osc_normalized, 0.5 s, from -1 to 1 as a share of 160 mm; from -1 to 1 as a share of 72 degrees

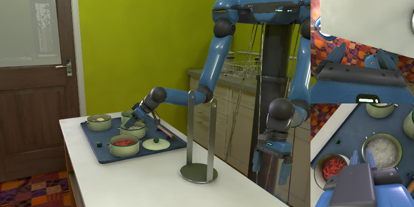R 596 -420 86, 26 -64 -72, -93 -38 0, 24. L 570 246 61, 16 -1 -99, -32 -95 -4, 94. Base. Camera 1426 502 533, -72 -65 -27, -67 74 0

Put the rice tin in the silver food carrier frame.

[0.028, -0.062, -0.165, -0.007, 0.001, -0.007, 0.50, 0.000, 0.000, 0.000, 0.000, 0.000, 0.000, -1.00, 0.000, 0.000, 0.000]
